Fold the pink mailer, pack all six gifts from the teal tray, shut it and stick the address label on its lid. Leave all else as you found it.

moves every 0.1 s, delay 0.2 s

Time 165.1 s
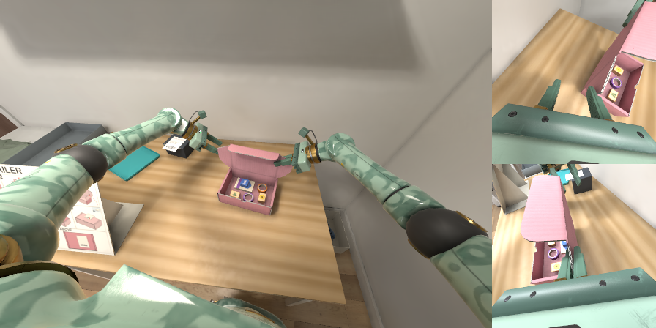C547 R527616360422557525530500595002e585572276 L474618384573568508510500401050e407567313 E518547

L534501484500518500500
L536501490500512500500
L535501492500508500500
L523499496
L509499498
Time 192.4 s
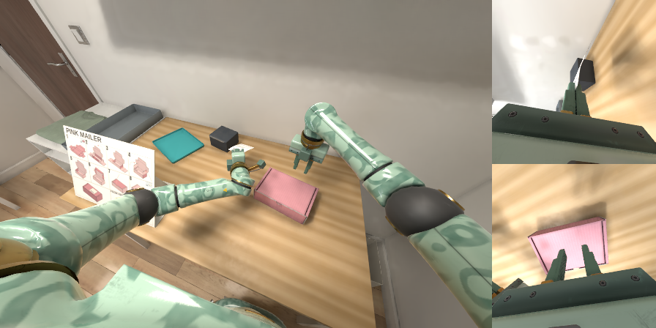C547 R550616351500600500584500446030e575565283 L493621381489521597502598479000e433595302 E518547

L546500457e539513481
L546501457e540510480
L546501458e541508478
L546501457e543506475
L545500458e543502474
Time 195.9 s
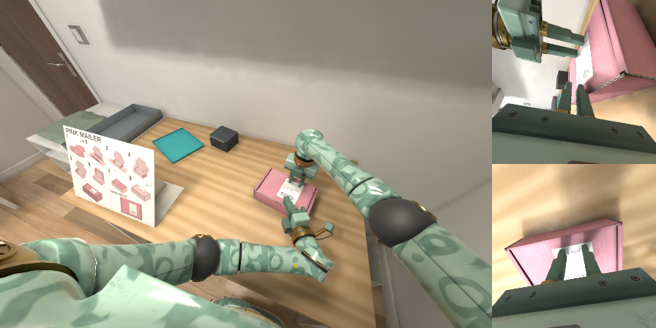C547 R549636350500600500584500446030e570572280 L537632329487521597503598479010e472605276 E518547

R496508495 L477498513500525500500e438483546
R500508499 L477498512500525500500e440474544
R500506499 L476497512500525500500e443467541
R499495499 L476497512500525500500e447461537
R497488496 L476498512500525500500e451456531
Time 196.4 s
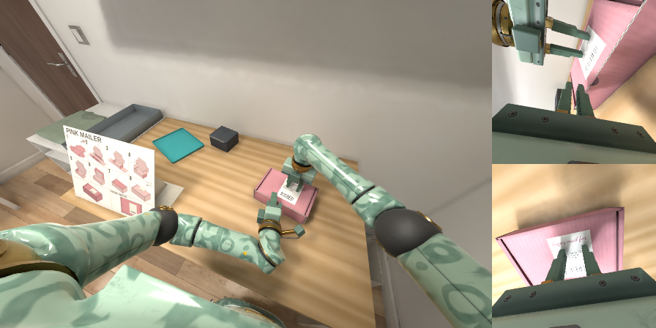C547 R546638345500600500584500446030e573577278 L526631334526521594495598480010e442601296 E518547

R494490489 L476498511500525500500e455454525
R490499482 L475497510500525500500e459454519
R492507486 L475498509500525500500e463456513
R497508496 L476498509499523500500
R499509500 L484500506499515501500
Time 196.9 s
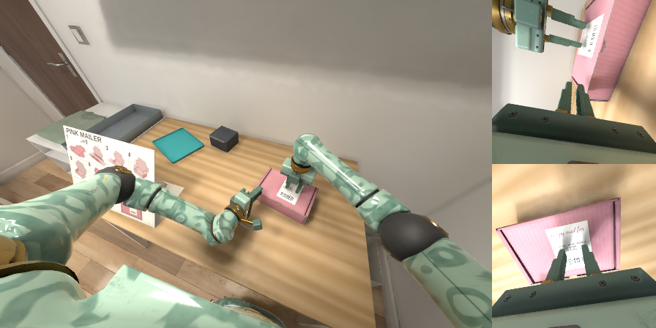C547 R544635341500600500584500446030e576579276 L513629340564520574487598485010e417579311 E518547

R499506499
R499495498
R498488495 L500500500
R493489489
R489499483
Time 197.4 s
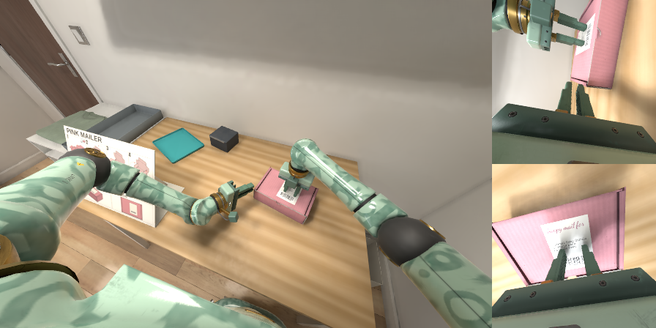C547 R543638340500600500584500446030e576580275 L507629342579521558483598487010e409569313 E518547

R493506487
R498508495
R500509499
R499507500
R499504500
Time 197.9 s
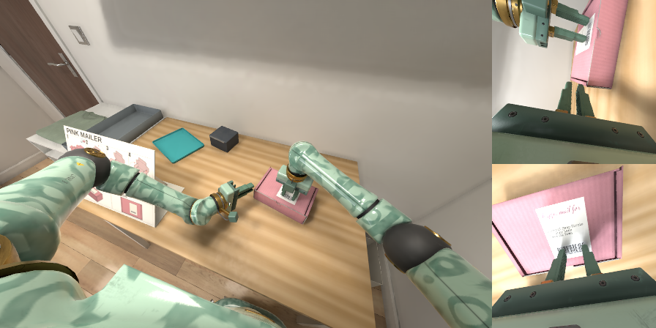C547 R540637335500600500584500446030e578582273 L507629342579521558483598487010e409569312 E518547

hold
hold
hold
hold
R499501499 L493492505500501500530
R499499499 L486485509
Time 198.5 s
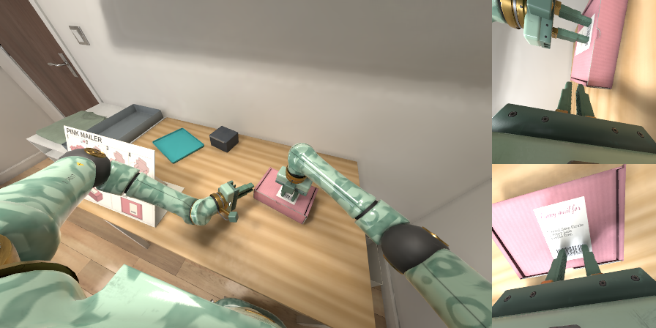C547 R540638335500600500584500446030e577583273 L507629343579521558483598488010e409569313 E518547

R499497500 L483481510500500500500
R500495500 L483481509
R500493499 L483481510
R501490499 L485483510
R507479495 L491490506
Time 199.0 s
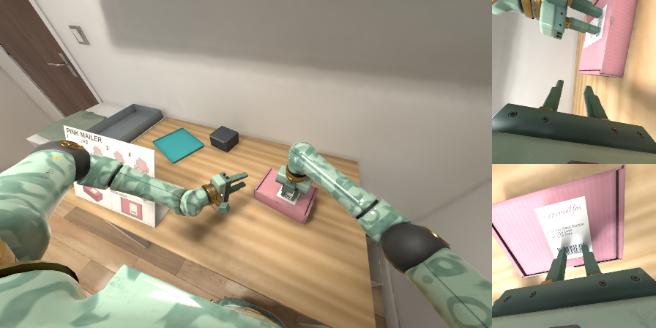C547 R540637335500600500584500446030e578582273 L499621347579521558483598487040e402563311 E518547

R517468490 L496496502
R532463481 Le501498502
R542464475
R543469473
R536475477
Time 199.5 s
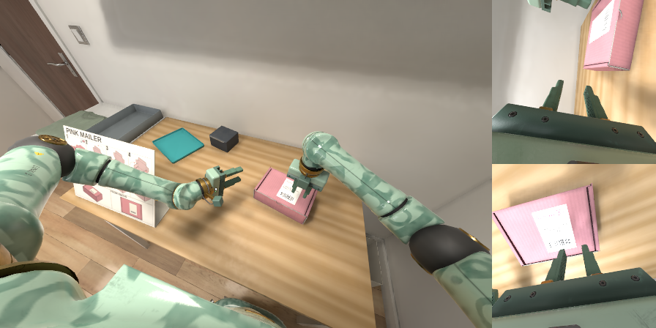C547 R547625331500600501584500446030e588579271 L496618349579521558483598487040e398559310 E518547

R521486486
R508495495
hold
hold
hold
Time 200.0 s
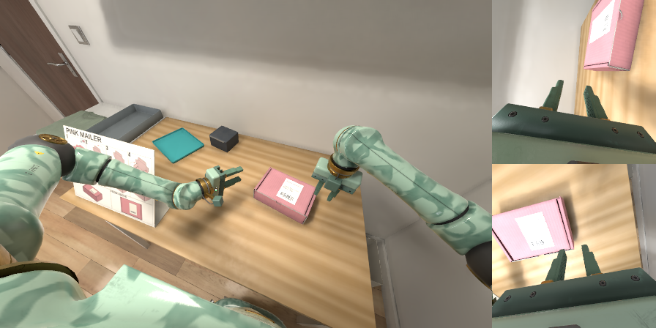C547 R561614322500600500584500446030e603573264 L496618349579521558483598488040e398558310 E518547

hold
hold
hold
hold
hold
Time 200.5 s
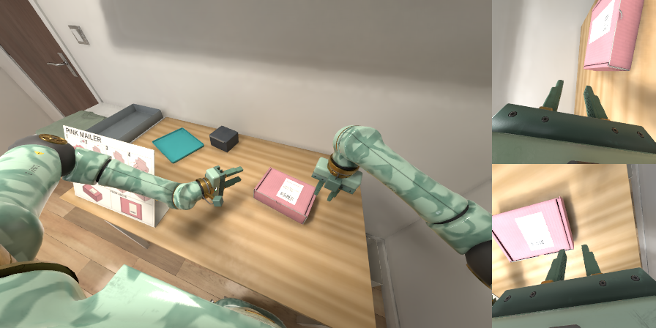C547 R561615322500600500584500446030e603573264 L496618349579521558483598488040e398558310 E518547

hold
hold
hold
hold
hold
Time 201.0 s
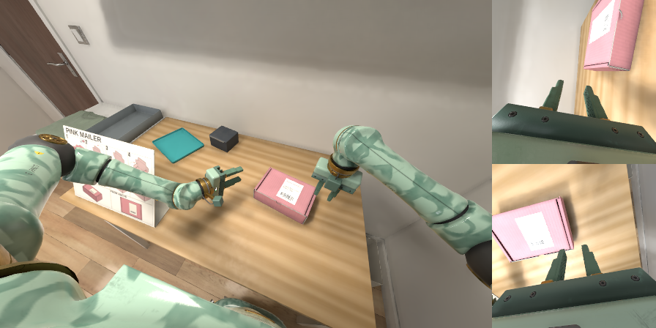C547 R561615322500600500584500446030e603573264 L496618349579521558483598488040e398558310 E518547

done
